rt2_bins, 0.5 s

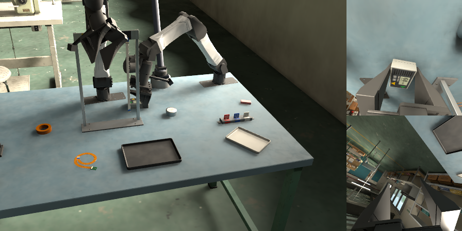R 493 -374 366, 80 10 -60, -52 62 -59, 75. L 182 -132 18, -5 -24 -97, 97 -22 0, 59. Camera 1526 -534 814, -79 32 -52, 35 94 4

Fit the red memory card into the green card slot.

0 130 140 127 126 129 135 0 125 131 133 132 131 125 103
